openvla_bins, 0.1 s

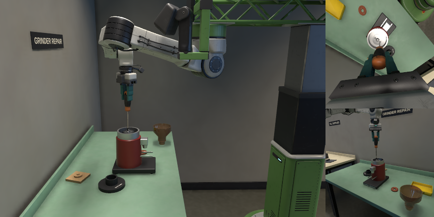R -176 -53 1278, -1 97 24, 77 16 -62, 31. Base. Camera 640, 0 -97 -24

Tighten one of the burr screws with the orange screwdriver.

128 130 129 128 128 128 58 128 128 128
